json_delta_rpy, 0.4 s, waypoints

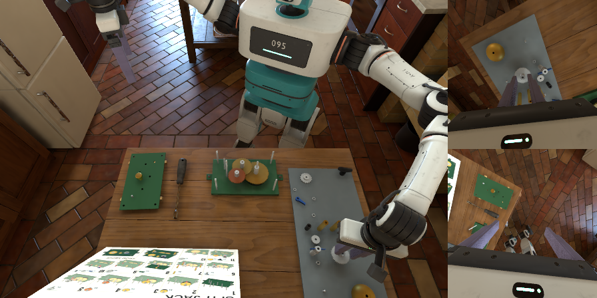R 450 -361 357, -1 0 -100, -68 -73 0, 128. L 572 413 97, 0 0 -100, 20 -98 0, 29. Base. Camera 844 210 812, -47 -30 -83, -49 87 -3

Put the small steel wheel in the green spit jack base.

{"left": {"position": {"x": 0.3, "y": -0.2, "z": -22.8}, "rotation": {"roll": 0.1, "pitch": 0.1, "yaw": 0.0}}}
